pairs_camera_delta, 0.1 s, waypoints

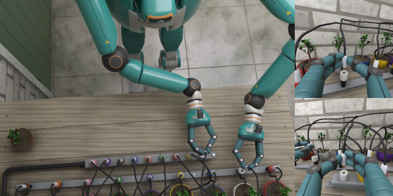R 200 184 1117, 16 95 -26, -99 15 -6, 5, tips 0 -12 144, 12 10 146, -12 11 146. L 344 231 1093, -19 95 -26, -98 -18 5, 5, tips 0 14 144, 12 -8 146, -12 -9 146. Base. Camera 1221, 0 -27 -96

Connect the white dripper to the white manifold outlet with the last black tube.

R: position x=+0 y=+3 z=+5 rotation rx=-0.2 ry=-0.1 rz=-0.9 grip=-5 thumb thumb_x=+0 thumb_y=+23 thumb_z=-12 index index_x=+0 index_y=-19 index_z=-9 middle middle_x=+0 middle_y=-20 middle_z=-9 | L: position x=-1 y=+6 z=+2 rotation rx=+0.6 ry=+0.2 rz=+0.1 grip=-5 thumb thumb_x=+0 thumb_y=-22 thumb_z=-11 index index_x=+0 index_y=+19 index_z=-9 middle middle_x=+0 middle_y=+20 middle_z=-10 | base forward=+0 left=+0 turn_left=+0.0
